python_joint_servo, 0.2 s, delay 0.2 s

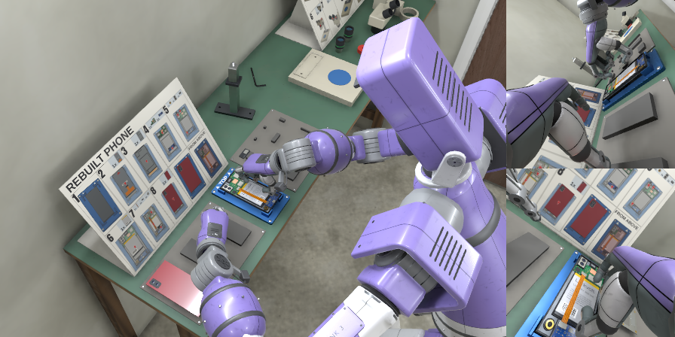R joints 68 12 -53 112 8 -103 55, 500 16 37, 3 0 -100, 100 1 3, 27, tips 17 18 107, 16 76 108, 6 43 74, -10 40 66. L joints 60 69 -47 109 112 -25 -68, 520 194 59, 47 -27 -84, -31 84 -44, 55, tips 15 1 125, 15 -94 126, 6 -44 74, -10 -40 66. Torso joints 408. Base. Camera 87 708 1159, 32 -52 -79, -85 -53 0
right.servo_j([1.180, 0.204, -0.923, 1.946, 0.143, -1.789, 0.959])
right.gripper.move(0.027)
right.move_thumb(0.017, 0.018, 0.107)
right.move_index(0.016, 0.076, 0.108)
right.move_middle(0.006, 0.043, 0.074)
right.move_ring(-0.010, 0.040, 0.066)
left.servo_j([1.045, 1.202, -0.820, 1.899, 1.951, -0.441, -1.187])
left.gripper.move(0.055)
left.move_thumb(0.015, 0.001, 0.125)
left.move_index(0.015, -0.094, 0.126)
left.move_middle(0.006, -0.044, 0.074)
left.move_ring(-0.010, -0.040, 0.066)
torso.move(0.408)
base.move(0.000, 0.000, 0.000)

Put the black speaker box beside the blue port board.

right.servo_j([1.189, 0.241, -0.912, 1.953, 0.197, -1.742, 0.912])
right.gripper.move(0.026)
right.move_thumb(0.016, 0.019, 0.107)
right.move_middle(0.006, 0.043, 0.075)
left.servo_j([1.047, 1.202, -0.821, 1.900, 1.947, -0.441, -1.182])
left.move_index(0.015, -0.095, 0.126)
